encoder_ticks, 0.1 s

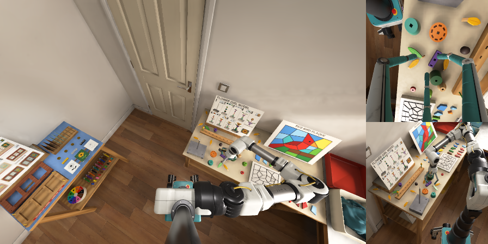R joints 56 87 -82 122 -106 70 -100, 305 -357 84, -1 0 -100, 75 -66 -1, 64, tips 0 -39 199, 33 19 199, -33 19 199. Torso joints 417. Base. Camera 49 -9 1155, 49 1 -87, 2 -100 -1
2689,3037,1119,3441,843,2841,905,64,0,-39,199,33,19,199,-33,19,199,417,0,0,2048

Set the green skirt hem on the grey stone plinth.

2669,3090,1120,3343,895,2782,814,64,0,-39,199,33,19,199,-33,19,199,417,0,0,2048
